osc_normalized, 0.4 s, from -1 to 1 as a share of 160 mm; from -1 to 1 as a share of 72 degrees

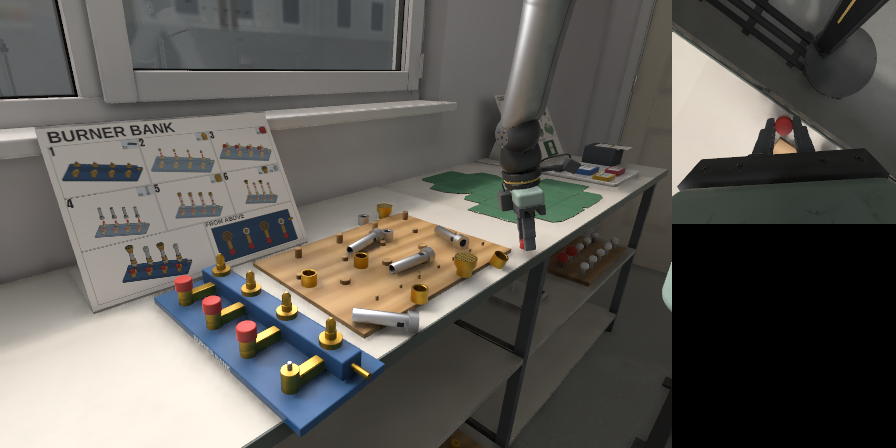R 8 -398 32, -21 12 -97, 50 86 0, 24. Base. Camera 655 156 358, -35 -86 -36, -93 37 1

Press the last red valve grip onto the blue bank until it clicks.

[0.453, 0.158, 0.354, 0.000, 0.000, 0.000, 0.99, 0.000, 0.000, 0.000]
